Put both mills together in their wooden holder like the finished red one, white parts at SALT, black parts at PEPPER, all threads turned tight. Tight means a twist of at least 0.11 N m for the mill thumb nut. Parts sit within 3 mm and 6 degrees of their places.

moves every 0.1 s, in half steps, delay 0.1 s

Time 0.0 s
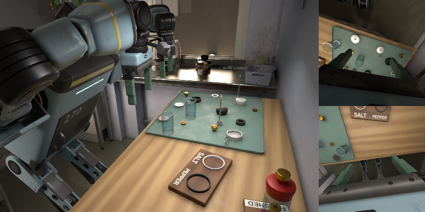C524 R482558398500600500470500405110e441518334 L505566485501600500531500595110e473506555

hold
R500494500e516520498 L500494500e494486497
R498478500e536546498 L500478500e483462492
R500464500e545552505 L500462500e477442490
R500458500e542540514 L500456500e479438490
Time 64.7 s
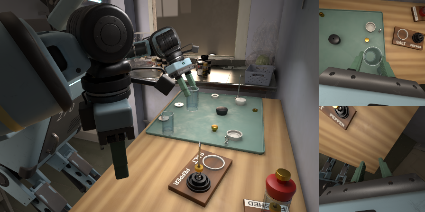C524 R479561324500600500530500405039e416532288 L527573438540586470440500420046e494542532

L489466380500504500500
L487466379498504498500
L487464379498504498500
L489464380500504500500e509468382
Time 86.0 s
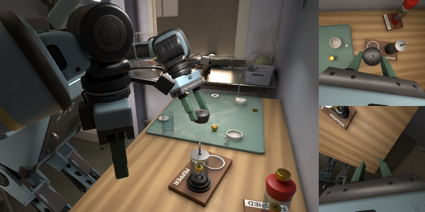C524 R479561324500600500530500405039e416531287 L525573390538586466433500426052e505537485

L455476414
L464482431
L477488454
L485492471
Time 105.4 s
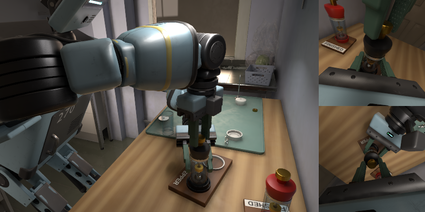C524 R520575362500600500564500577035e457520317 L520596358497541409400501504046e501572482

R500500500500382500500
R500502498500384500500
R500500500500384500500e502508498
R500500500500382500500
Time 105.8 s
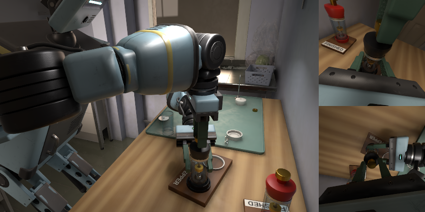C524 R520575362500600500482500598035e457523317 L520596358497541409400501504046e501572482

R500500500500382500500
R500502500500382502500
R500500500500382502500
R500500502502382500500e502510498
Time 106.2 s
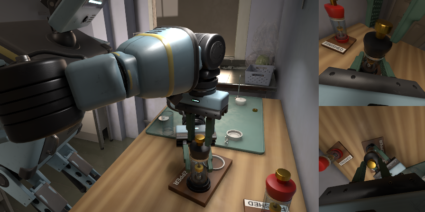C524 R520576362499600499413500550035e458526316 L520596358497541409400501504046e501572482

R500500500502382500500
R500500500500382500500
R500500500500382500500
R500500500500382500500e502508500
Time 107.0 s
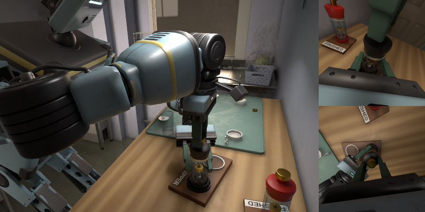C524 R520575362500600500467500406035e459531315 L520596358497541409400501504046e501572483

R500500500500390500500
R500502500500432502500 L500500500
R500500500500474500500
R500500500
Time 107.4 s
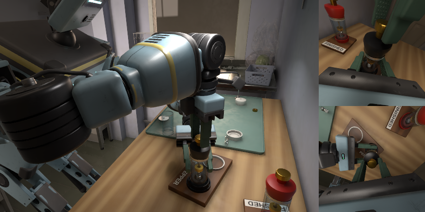C524 R520575362499600500538500407035e459532315 L520596358497541409400501504046e501572482

hold
R500500500500510500481
R500502500500550500500
R500504500500592500500e500492502
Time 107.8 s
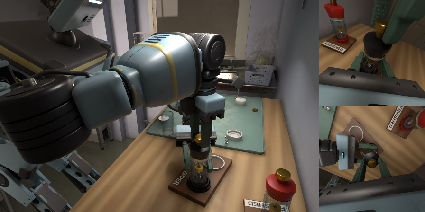C524 R520575362500600500538500407033e459532315 L520596358497541409400501504046e501572482

R500504500500614500500
R500504500500618500500
R500504500500618500491e498490500
R500504500500618500500
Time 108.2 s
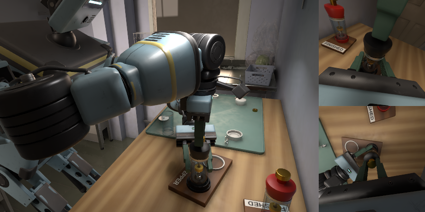C524 R520576362500600500463500407023e459531315 L520596358497541409400501504046e501572482

R500504500500618500500
R500504500500618500500e498488502
R500504500500618500500
R500504500500618500500
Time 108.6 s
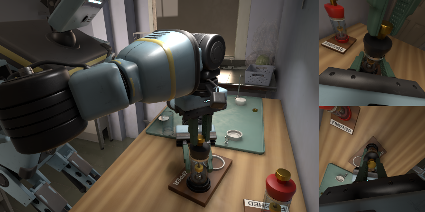C524 R520576362500600500405500469023e458528316 L520596358497541409400501504046e501572482

R500504500500618500500
R500504498500618500500e498486502
R500504498500618500500
R500506500500618500500
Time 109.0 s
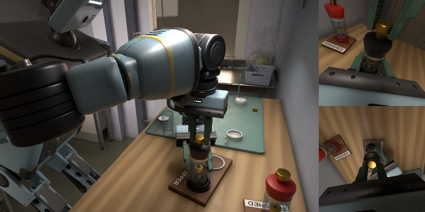C524 R520576362500600500415500553023e458526316 L520596358497541409400501504046e501572482

R500504500500618500500
R500504500500618502500e499482506
R500506500500618502500
R500504500498618500500
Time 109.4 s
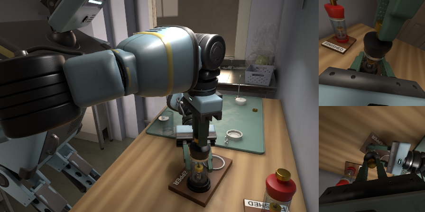C524 R520576362500600500486500599023e457523316 L520596358497541409400501504046e501572482

R500504500498618500500
R500506500500618500500
R500506500500618500500e497482506
R500504500500618500500
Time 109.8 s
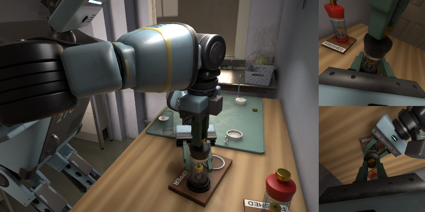C524 R520576362500600500567500574023e457520317 L520596358497541409400501504046e501572482

R500504500500618502500
R500506500500618502500
R500506500500618500500
R498506500498610500500e497478510
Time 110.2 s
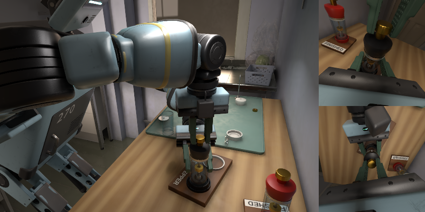C524 R520576362500600500600500496023e456517319 L520596358497541409400501504046e501572482

R500506500500568500500
R500504500500524502500
R500504500500504502500
hold
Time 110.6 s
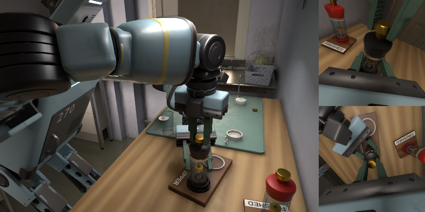C524 R520576362500600500584500446023e455513320 L520596358497541409400501504046e501572482

R498504500500492500512
R500502500500450500500
R500498500500406500500
R500496500500386500500
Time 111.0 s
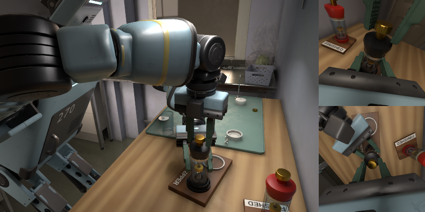C524 R520576362500600500591500459035e455514320 L520596358497541409400501504046e501572482

R500498500500382500500
R500500500500382500500e504514496
R500502500500382500500
R500500500500382500500
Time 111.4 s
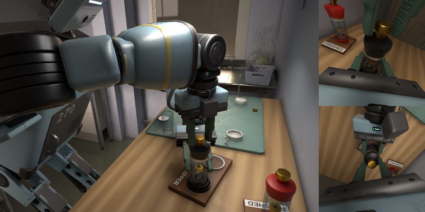C524 R520576362500600500591500542035e456518318 L520596358497541409400501504046e501572482

R500500498500382500500
R500500500500382500500
R500500500500382500500e502508498
R500500500500382500500
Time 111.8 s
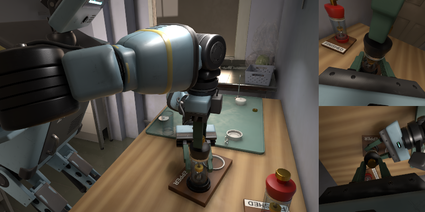C524 R520576362500600500526500597035e457522317 L520596358497541409400501504046e501572482

R500500500500384500500
R500502500500384500500
R500500500500382500500
R500500500500382500500e502512498
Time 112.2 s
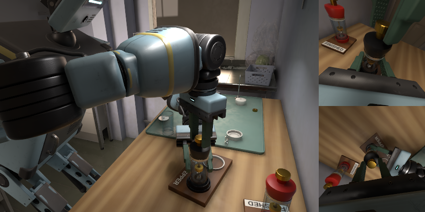C524 R520576362500600500443500582035e458525316 L520596358497541409400501504046e501572482

R500500500500382500500
R500500500500382500500
R500500500500382502500e502508500
R500500500500382502500
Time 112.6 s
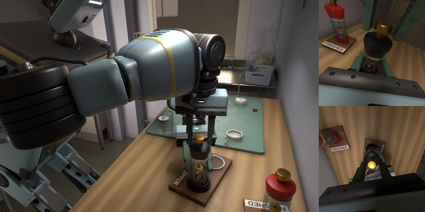C524 R520576362500600500400500509035e458528316 L520596358497541409400501504046e501572482

R500500500500382500500
R500502500500382500500
R500500500500382500500e500508498
R500500500500382500500
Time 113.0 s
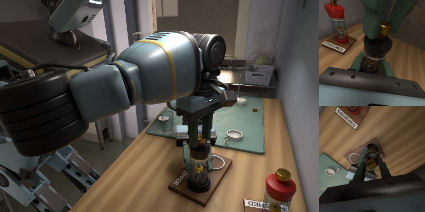C524 R520576362500600500430499429035e459530316 L520596358497541409400501504046e501572482

R500500500500382500500
R500500500500382502500e500502500
R500500500500390502500
R500500500500432500500
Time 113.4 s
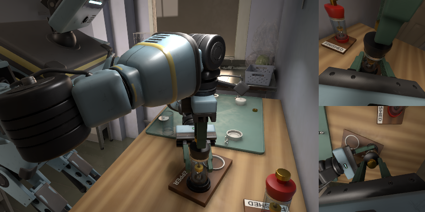C524 R520576362500600500509500400035e459531315 L520596358497541409400501504046e501572482

R500502500500476500500
R500500500500496500500
hold
R500500500500508500481
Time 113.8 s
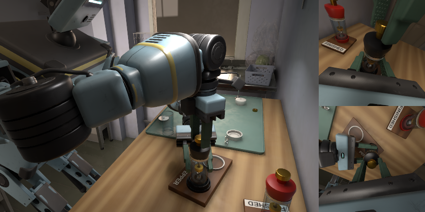C524 R520576362499600500539500408035e459532316 L520596358497541409400501504046e501572482

R500502500500548500500
R500504500500592500500
R500504500500614500500
R500504500500618500500e498492500
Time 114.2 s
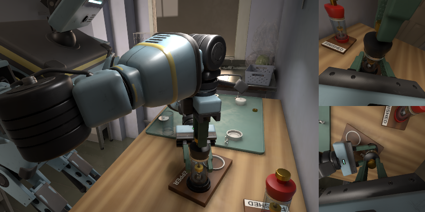C524 R520576362499600500506500400024e459532316 L520596358497541409400501504046e501572482

R500504500500618500491
R500504500500618500500
R500504500500618500500e498490500
R500504500500618500500
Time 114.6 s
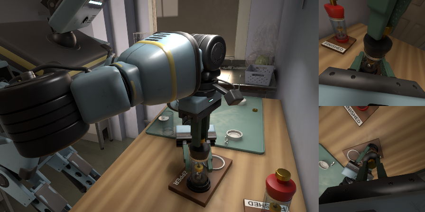C524 R520576362499600500427500431023e459530316 L520596358497541409400501504046e501572483

R500504500500618500500
R500504500500618500500e496488500
R500504500500618500500
R500504500498618500500
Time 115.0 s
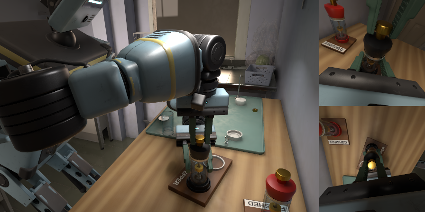C524 R520576362500600500401500512023e458528316 L520596358497540409400501504046e501572482

R500504500498618500500
R500504500500618500500e496488500
R500504498500618500500
R500504498500618500500
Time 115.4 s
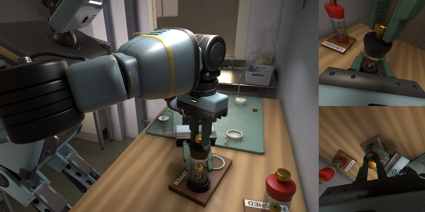C524 R520576362500600500445500584023e458525316 L520596358497541409400501504046e501572482

R500504500498618500500e499482506
R500504500498618500500
R500504500498618500500
R500504498500618500500
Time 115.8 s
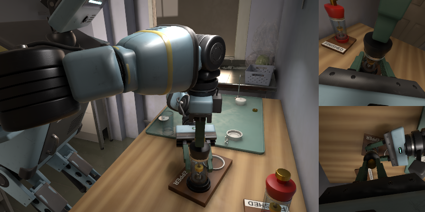C524 R520576362500600500529500596023e457522317 L520595358497541409400501504046e501572482

R500504500500618500500e499484506
R500504500500618502500
R500504500500618502500
R500504498500618500500
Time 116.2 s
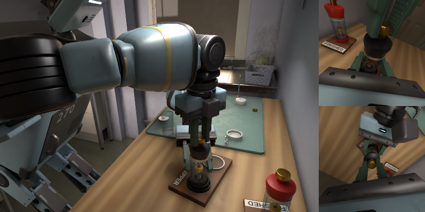C524 R520576362500600500592500539023e456519318 L520596358497541409400501504046e501572482

R500504500500618500500e497480508
R500504500500610502500
R500504500500570502500
hold
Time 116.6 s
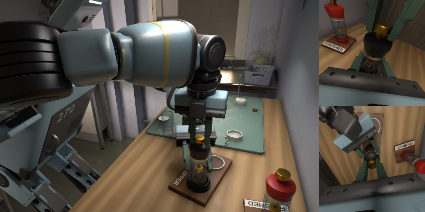C524 R520576362500600500590500456023e456515319 L520596358497541409400501504046e501572482

hold
R498504500500500500500
hold
hold
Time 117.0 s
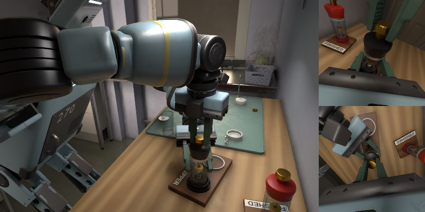C524 R520576362500600500584500446023e455515319 L520596358497541409400501504046e501572482

R500502500500450502512
R500500500500402502500
R500498500500382500500e504514496
R500498500500380500500
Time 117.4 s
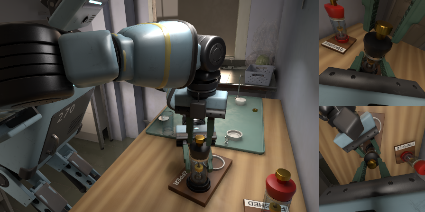C524 R520576362499600500598501478035e456517319 L520596358497541409400501504046e501572482

R500498500500382500500
R500500498500382500500
R500500498500382500500
R500500500500382500500e502512496
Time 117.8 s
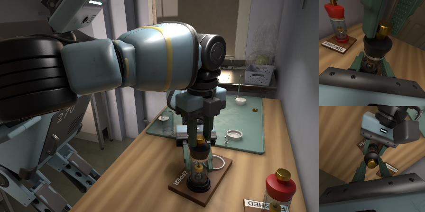C524 R520576362499600500579501561035e457520317 L520596358497541409400501504046e501572483

R500500500500382500500
R500500502500382500500
R500502500500382500500
R500500500500382500500e502510498
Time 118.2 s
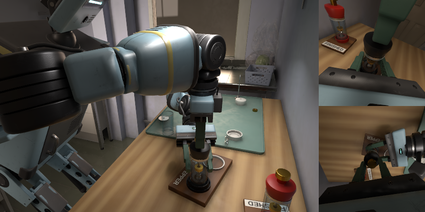C524 R520576362499600500504500600035e457523317 L520596358497541409400501504046e501572482

R500500500500382500500
R500500500500382500500
R500502500500382502500
R500500500502382502500e502506500
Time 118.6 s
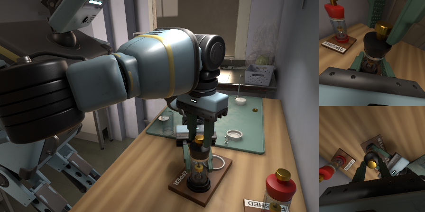C524 R520576362500600499426500567035e458526316 L520596358497541409400501504046e501572482

R500500500502382500500
R500498500500382500500
R500500500500382500500
R500500500500382500500
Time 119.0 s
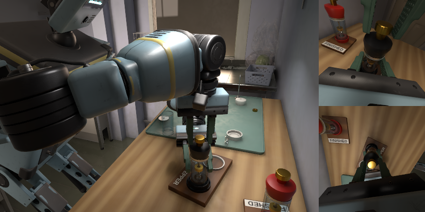C524 R520576362499600500401499486035e458528316 L520596358497541409400501504046e501572482

R500502498500382500500e500506498
R500500500500382500500
R500500500500382500500
R500500500500382500500
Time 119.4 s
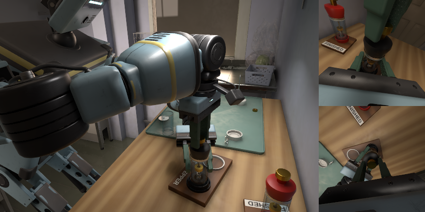C524 R520576362500600500447500415035e459530315 L520596358497541409400501504046e501572482

R500500500500382502500
R500500500500390502500e502504502
R500500502500430500500
R500500500
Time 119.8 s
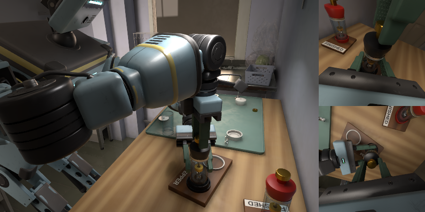C524 R520576362499600500530500404035e459532316 L520596358497541409400501504046e501572483

R500500500500496500500
hold
hold
R500504500500550500481
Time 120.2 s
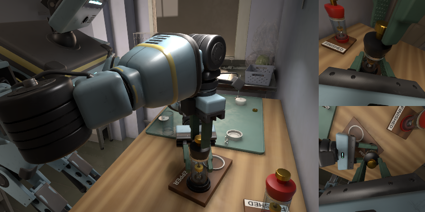C524 R520576362499600500541500409035e459532316 L520596358497541409400501504046e501572483

R500506500500598500500
R500504500500616500500e498490500
R500502500500618500500
R500502500500618500500
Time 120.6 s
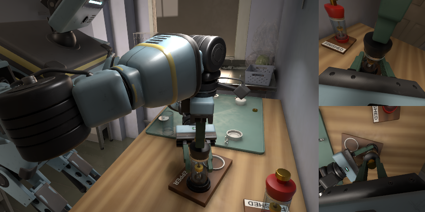C524 R520577362499600500474500403023e459532316 L520596358497541409400501504046e501572483

R500502500500618500491
R500502500500618500500e496486500
R500502500500618500500
R500502500498618500500
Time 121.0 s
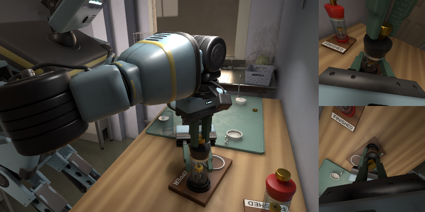C524 R520577362499600500409499458023e458529316 L520596358497540409400501504046e501572482

R500502500498618500500
R500502500500618500500
R500502498500618500500
R500502498498618500500e496482502
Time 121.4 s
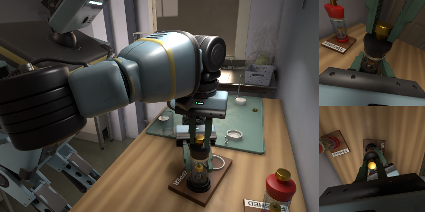C524 R520577362499600500409499542023e458528316 L520596358497541409400501504046e501572483

R500502500498620500500
R500502500498620500500
R500502500500618500500
R500502500500618500500
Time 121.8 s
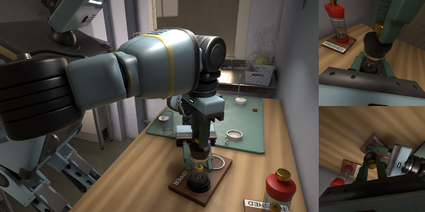C524 R520577362499600500475500597023e458525316 L520596358497540409400501504046e501572482

R500502500498618500500e496482504
R500502500498618500500
R500502500498618500500
R500502500498618500500
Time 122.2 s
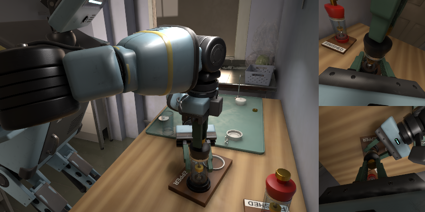C524 R520577362499600500558500581023e457522317 L520596358497541409400501504046e501572482

R500502500500618500500e497480506
R500502500500618500500
R500502500498618500500
R500502500498618500500
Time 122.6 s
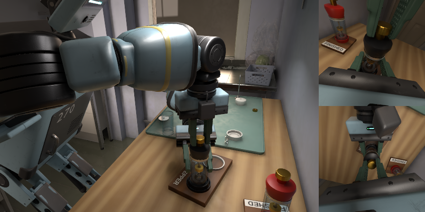C524 R520577362500600500600500507023e456518318 L520596358497540409400501504046e501572482

R500502500500610502500
R500502500500570502500
R498502500500526500500
hold
